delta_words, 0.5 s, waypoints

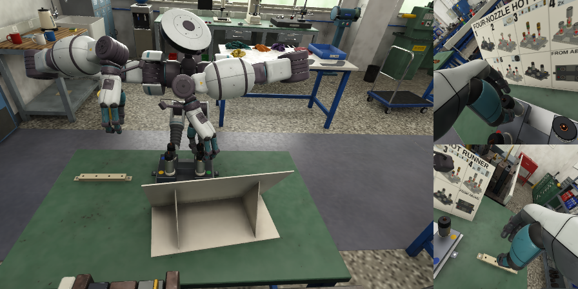R -327 474 751, 0 100 0, -2 0 -100, 40, tips 21 28 154, 34 87 155, 9 88 154. L -26 569 728, -3 100 0, -78 -2 62, 40, tips 21 -28 153, 34 -88 154, 9 -88 155. Base. Camera 717, 4 58 81, 100 -6 0

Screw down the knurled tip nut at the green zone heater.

R right 0 tipaway 0 close 1t500500500i500500500m500500500 L up 1 near 1 tipaway 1 ccw 51 tipright 1 open 1t500500500i500500500m500499500 B500500500
